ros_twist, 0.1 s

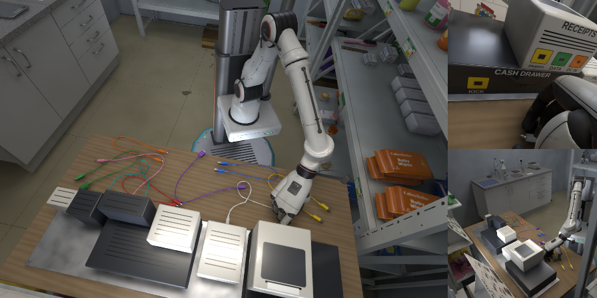R 665 -2 -2, 19 12 -97, 51 -86 0, 13, tips 25 42 154, 25 91 156, 9 62 105, -14 57 93, -30 56 83. Base. Camera 844 -350 810, -54 18 -82, 23 97 5

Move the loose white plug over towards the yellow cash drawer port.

twist: {linear: {x: -0.013, y: -0.008, z: 0.091}, angular: {x: 0.00, y: 0.00, z: 0.00}}
gripper: {position: 0.000}
thumb: {thumb_x: 0.005, thumb_y: 0.053, thumb_z: -0.026}
index: {index_x: 0.010, index_y: -0.050, index_z: -0.026}
middle: {middle_x: 0.000, middle_y: 0.000, middle_z: -0.020}
ring: {ring_x: -0.005, ring_y: -0.001, ring_z: -0.015}
little: {little_x: 0.002, little_y: 0.006, little_z: -0.015}
cmd_vel: {linear: {x: 0.000, y: 0.000}, angular: {z: 0.00}}
